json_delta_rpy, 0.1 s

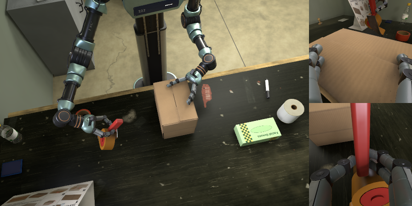R 574 -361 225, 18 79 -58, 98 -22 0, 15, tips 0 -14 144, 12 18 147, -12 18 148. L 469 18 208, 46 -86 -24, -89 -46 -7, 126, tips 0 75 146, 12 -74 147, -12 -74 146. Base. Camera 1082 -213 1318, -47 7 -88, 25 97 -5

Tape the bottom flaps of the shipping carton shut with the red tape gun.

{"right": {"position": {"x": 3.6, "y": 9.5, "z": 17.4}, "rotation": {"roll": 2.6, "pitch": -1.3, "yaw": 0.7}, "grip": 0.00}}
